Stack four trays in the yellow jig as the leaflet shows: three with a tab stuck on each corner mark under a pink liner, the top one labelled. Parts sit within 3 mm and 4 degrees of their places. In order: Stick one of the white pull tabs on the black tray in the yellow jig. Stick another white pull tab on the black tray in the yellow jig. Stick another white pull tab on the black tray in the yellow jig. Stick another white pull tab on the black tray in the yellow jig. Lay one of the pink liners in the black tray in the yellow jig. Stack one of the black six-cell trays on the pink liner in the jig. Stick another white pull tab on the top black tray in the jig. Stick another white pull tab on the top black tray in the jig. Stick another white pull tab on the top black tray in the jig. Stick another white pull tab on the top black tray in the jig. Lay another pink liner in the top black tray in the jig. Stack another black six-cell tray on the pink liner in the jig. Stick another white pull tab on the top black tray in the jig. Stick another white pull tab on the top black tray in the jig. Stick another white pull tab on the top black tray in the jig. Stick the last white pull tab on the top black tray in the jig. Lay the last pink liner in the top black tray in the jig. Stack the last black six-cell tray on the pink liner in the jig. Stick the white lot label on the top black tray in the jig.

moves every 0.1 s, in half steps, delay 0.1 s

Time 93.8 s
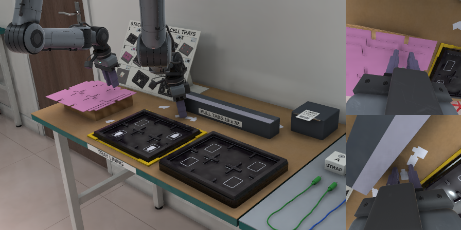C525 R499685636514599501511500401024e482594555 L430663671514598515571500429024e382587585

R500504498500500500497
hold
hold
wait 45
R500504498500500498497
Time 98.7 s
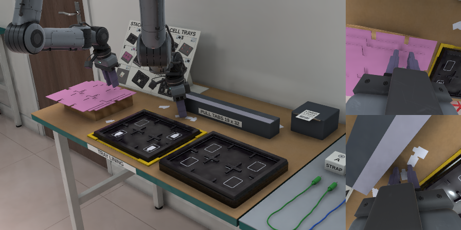C525 R499685636513599501511500401021e482594555 L430663671514598515571500429024e382587585

R500504498500500498496
R500504498500500500500
hold
hold
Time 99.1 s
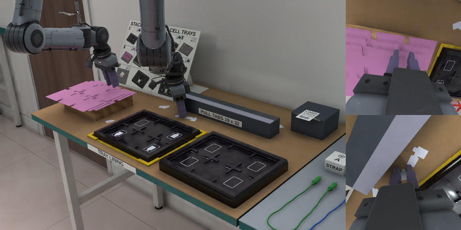C525 R499685636514599502511500401019e482594555 L430663671514598515571500429024e382587585

hold
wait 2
R500506498500500500497
hold
R500506500
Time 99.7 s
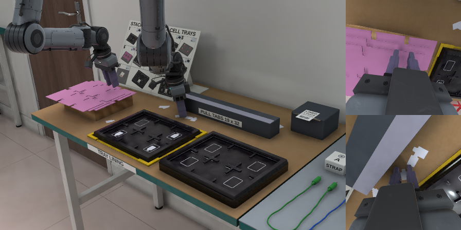C525 R499685636514599502511500401019e482593555 L430663671514598515571500429024e382587585

R500506504
R499506506e509500505
R499506508e512500503
Re506500503
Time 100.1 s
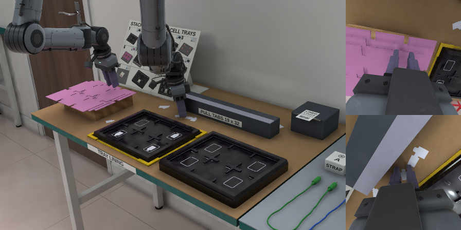C525 R499685638514599502511500401019e483593556 L430663671514598515571500430024e382587585

hold
hold
hold
R498506496502500486496
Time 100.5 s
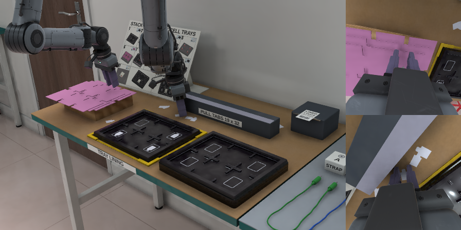C525 R499685638514599502511500401019e484593556 L430663671514598515571500429024e382587585

R498504496503500472509
R498504496504500468500
R500504496503500470500
R500506496502500480500
